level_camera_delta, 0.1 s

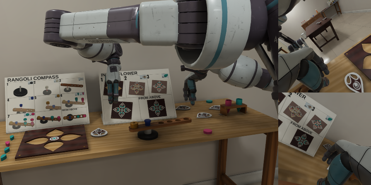R 259 373 1295, -2 100 0, -8 0 100, 59, tips 21 19 153, 34 98 154, 9 98 154. L -135 338 1207, 0 100 0, -21 0 98, 8, tips 21 -44 153, 34 -72 155, 9 -72 154. Base. Camera 514, -1 25 97, 100 2 0

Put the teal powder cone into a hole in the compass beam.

R551500529500517499501t500500500i500500500m500500500 L500500500500500500501t500500500i500500501m500500500 B500500500
